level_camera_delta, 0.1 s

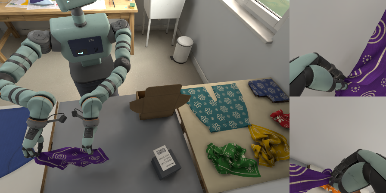R -379 639 179, -8 96 -25, -28 -26 -92, 0, tips 13 34 103, 17 46 104, 4 47 104. L -191 677 204, 1 97 -26, -5 26 97, 0, tips 13 -33 106, 18 -45 106, 4 -45 106. Base. Camera 1704, 5 80 59, 100 -6 0

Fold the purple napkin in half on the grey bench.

R500500500500500500500t500504499i500497499m500499500 L500500500500500500500t501485495i499510496m499506497 B500500500
